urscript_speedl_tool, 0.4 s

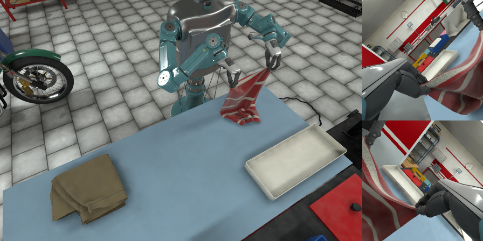R 240 675 710, 16 96 -21, 59 -27 -76, 0, tips 13 37 125, 21 45 124, 2 47 125. L 445 671 820, 8 97 -25, -30 26 92, 0, tips 15 -35 125, 22 -50 126, 2 -49 125. Base. Camera 956, -2 81 59, 100 2 0

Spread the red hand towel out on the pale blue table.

speedl(in_tool([-0.021, 0.053, -0.093, -0.23, 0.00, 0.00]), a=5) # right
rq_move(255) # right
set_thumb([0.000, 0.000, 0.000]) # right
set_index([0.000, 0.000, 0.000]) # right
set_middle([0.000, 0.000, 0.000]) # right
speedl(in_tool([-0.003, -0.054, -0.086, 0.23, 0.00, 0.00]), a=5) # left
rq_move(255) # left
set_thumb([0.000, 0.000, 0.000]) # left
set_index([0.000, 0.000, 0.000]) # left
set_middle([0.000, 0.000, 0.000]) # left
set_base([0.000, 0.000, 0.000])
